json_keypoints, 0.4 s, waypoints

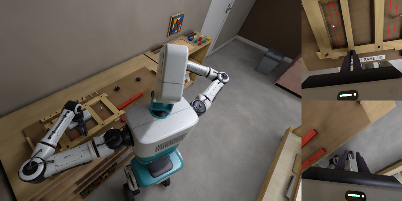R 359 -300 156, 0 0 -100, -43 -90 0, 35. L 291 373 79, 0 0 -100, 30 -95 0, 9. Base. Camera -275 293 984, 54 -36 -76, -45 -89 11
{"right": {"points": [358.3, -300.0, 276.0, 370.3, -274.9, 156.1, 346.7, -325.0, 156.0]}, "left": {"points": [290.8, 372.7, 199.5, 294.9, 359.0, 79.5, 286.2, 386.2, 79.5]}, "base": [0.0, 0.0, 0.000]}

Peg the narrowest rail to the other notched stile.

{"right": {"points": [358.8, -299.7, 275.6, 370.6, -274.4, 155.7, 347.5, -324.7, 155.6]}, "left": {"points": [290.8, 372.2, 193.9, 294.5, 362.9, 73.9, 288.3, 381.9, 73.9]}}
